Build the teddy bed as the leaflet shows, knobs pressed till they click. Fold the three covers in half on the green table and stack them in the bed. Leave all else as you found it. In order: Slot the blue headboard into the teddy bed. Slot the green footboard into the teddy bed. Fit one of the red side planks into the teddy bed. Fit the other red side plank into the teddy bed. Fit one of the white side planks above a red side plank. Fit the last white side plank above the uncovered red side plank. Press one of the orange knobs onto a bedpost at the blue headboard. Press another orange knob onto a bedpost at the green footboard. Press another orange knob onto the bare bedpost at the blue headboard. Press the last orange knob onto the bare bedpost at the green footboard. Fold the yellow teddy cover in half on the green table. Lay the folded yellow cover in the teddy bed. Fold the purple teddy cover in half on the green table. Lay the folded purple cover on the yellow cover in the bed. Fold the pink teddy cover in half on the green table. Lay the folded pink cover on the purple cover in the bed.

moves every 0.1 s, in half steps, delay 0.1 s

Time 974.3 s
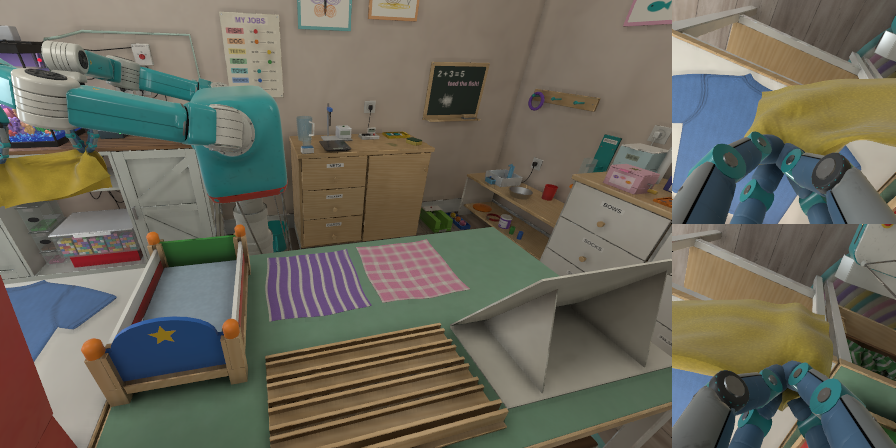C530 R334561454494599485599503484002t500495624i506500626m500510625r490500625e328522530 L299562428494599485515516598000t500502624i509500625m500491626r488500624e368526402

R501494498 L504494498
hold
R502500497
hold
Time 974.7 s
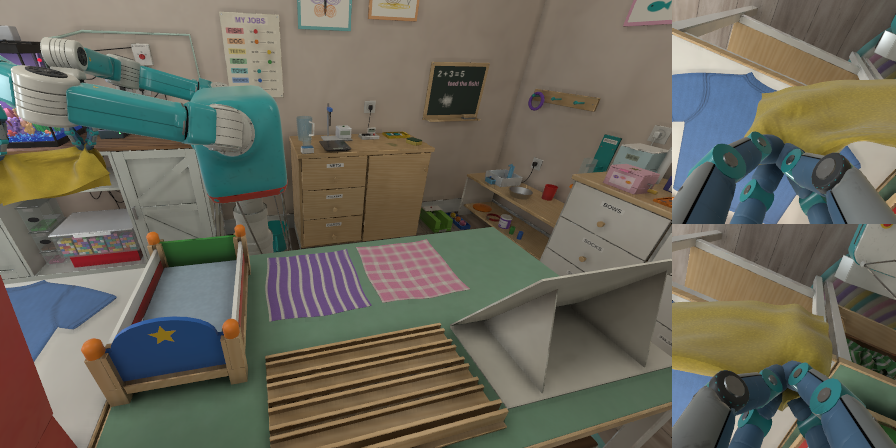C530 R334560455494599485599503484002t500495624i506500626m500510625r490500625e329521530 L299560428494599485515516598000t500502624i509500625m500491626r488500624e368524403

hold
R504500498
L507502497
L508502496
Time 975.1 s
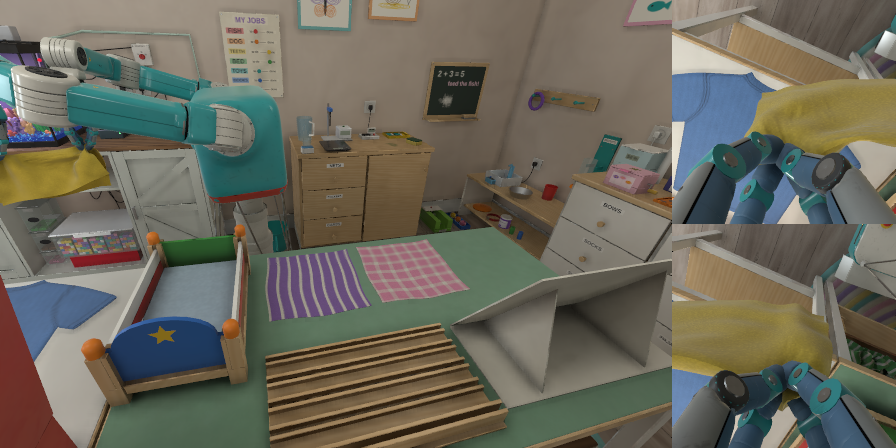C530 R334560455494599485599503484002t500495624i506500626m500510625r490500625e329521530 L299560428494599485515516598000t500502624i509500625m500491626r488500624e368524403

hold
hold
hold
L504502498
